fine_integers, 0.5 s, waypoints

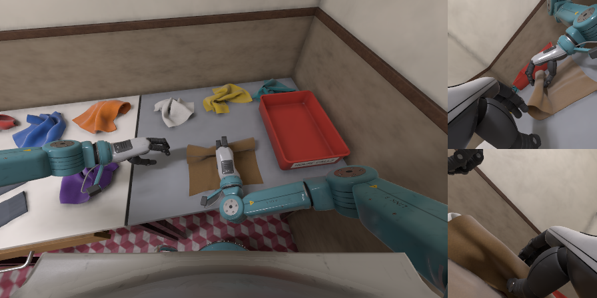R 473 9 41, 79 9 -60, 60 6 80, 24, tips 16 27 124, 21 66 125, 4 67 125. L 420 206 78, 25 -35 -91, -43 80 -42, 40, tips 15 -19 124, 21 -74 125, 4 -74 125. Base. Head 0 57. Camera 143 0 555, 54 0 -84, 0 -100 0
47280,944,4130,15883,17679,8824,2411,1552,2733,12372,2111,6620,12481,447,6669,12471,42006,20643,7780,-7264,28321,-6096,3980,1537,-1945,12435,2131,-7400,12535,425,-7449,12525,0,0,0,-5,9997

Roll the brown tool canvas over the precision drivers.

47468,901,4136,15883,17673,8820,912,1575,3692,12146,2088,6000,12314,465,6372,12362,42226,20621,7794,-7263,28307,-6081,4026,1547,-1868,12451,2159,-7414,12533,426,-7491,12502,-111,-100,-1,1,9992
